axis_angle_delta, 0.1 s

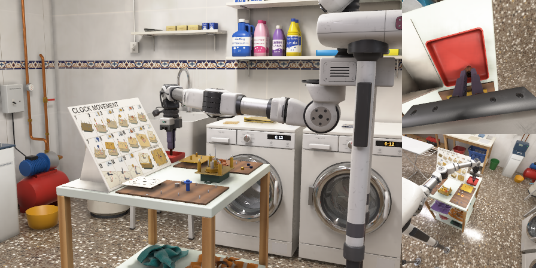R 883 -242 54, 0 0 -100, -3 -100 0, 11. Base. Camera 53 1456 403, 37 -91 -16, -93 -38 0

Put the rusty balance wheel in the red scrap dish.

position: 0.0 0.0 -1.1; gripper: 0.0
base: 0.0 0.0 0.0
